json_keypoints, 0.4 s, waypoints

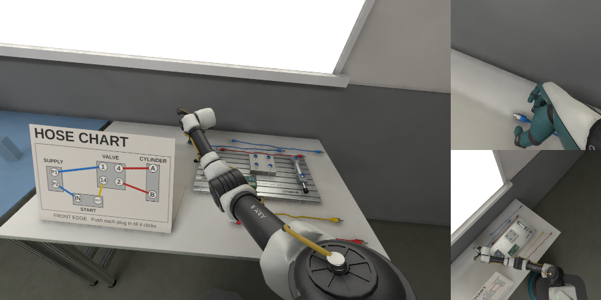R 727 -412 46, 26 27 -93, 73 -68 0, 35, tips 16 10 119, 16 76 108, 6 43 75, -10 40 66, -21 39 60. Base. Head -41 36. Camera 113 -62 565, 55 -53 -65, -65 -76 7
{"arm": {"points": [696.1, -444.4, 157.6, 706.9, -393.0, 46.3, 746.9, -430.5, 46.3], "thumb": [15.8, 9.8, 118.5], "index": [16.1, 75.8, 108.0], "middle": [6.3, 43.2, 74.6], "ring": [-10.0, 40.4, 66.1], "little": [-20.9, 39.4, 59.7]}, "base": [0.0, 0.0, 0.000], "head": [-0.715, 0.620]}

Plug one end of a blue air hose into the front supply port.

{"arm": {"points": [695.7, -443.8, 142.3, 711.6, -397.1, 31.0, 741.4, -425.1, 31.0], "thumb": [15.9, 17.8, 108.4], "index": [17.8, 67.8, 106.6], "middle": [6.3, 43.2, 73.6], "ring": [-10.1, 39.7, 65.7], "little": [-20.6, 39.5, 59.7]}, "base": [0.0, -0.1, 0.000]}
